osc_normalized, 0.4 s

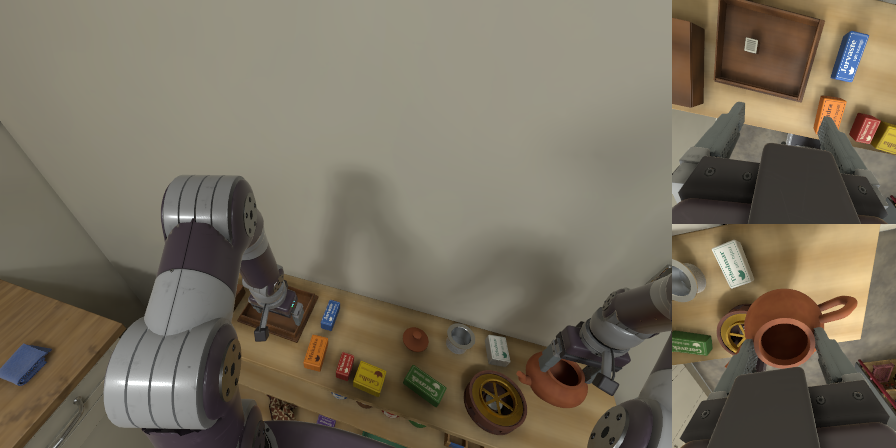R 418 -365 183, 0 -1 -100, 0 -100 1, 73. L 385 281 149, 21 7 -98, -1 -100 -7, 94. Base. Camera 22 23 868, 69 21 -69, 29 -96 0

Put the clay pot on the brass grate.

[-0.208, 0.454, 0.047, 0.000, 0.000, 0.000, -0.34, 0.000, 0.002, -0.001, 0.000, 0.000, 0.000, -1.00, 0.000, 0.000, 0.000]
